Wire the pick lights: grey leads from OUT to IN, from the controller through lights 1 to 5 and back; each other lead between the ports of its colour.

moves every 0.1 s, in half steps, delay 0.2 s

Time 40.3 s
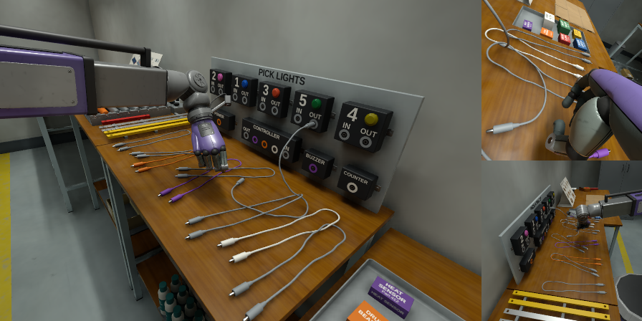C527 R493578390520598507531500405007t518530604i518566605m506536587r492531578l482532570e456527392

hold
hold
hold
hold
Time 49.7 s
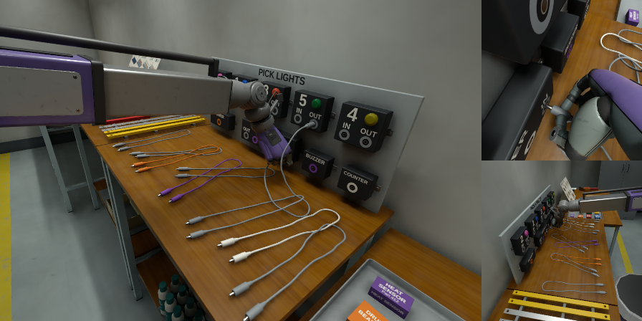C527 R536584422514583555559538429000t518537604i519558603m507532569r492529563l483531556e491530395

Rt503522483i505480484
Rt504525480i506478481
R500496500
Rt505527478
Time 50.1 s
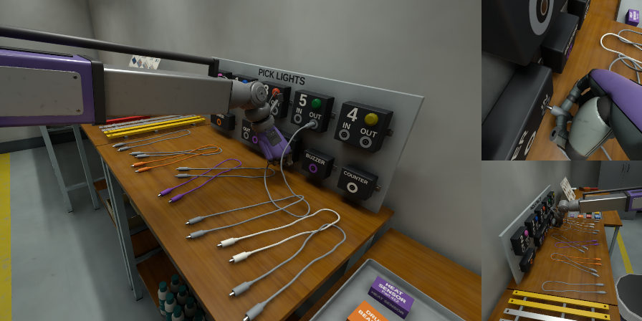C527 R536584421514582555559538429000t517537604i519557602m507533570r492528564l483531556e491530395

R500494500
hold
R502496499
hold
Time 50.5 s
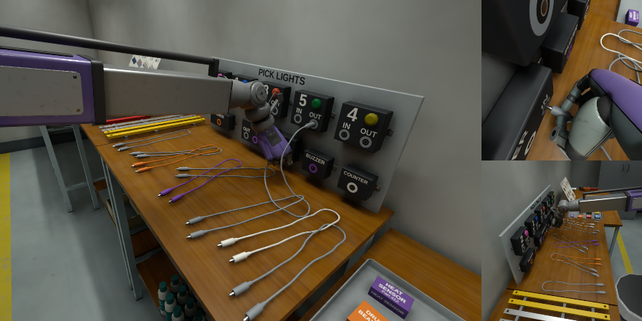C527 R536583421514583555559538428000t517538604i519557602m507533570r492528564l483531556e491530395

hold
R499496498
R495496496
hold
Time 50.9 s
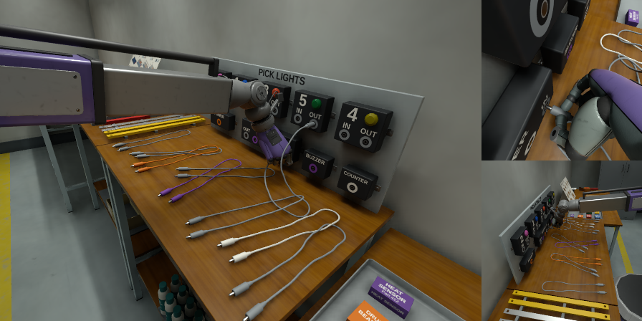C527 R536583421514583555559538428000t517538604i519557602m507533570r492528564l483531556e491530395

R498494497t504525479i505479484
R502494499t503522483i504482487m500499499r500500498l501500500
R503496501t502518487i503486491m500499498r500500497l501500499
Rt502517488i503487492m500499499r500500498
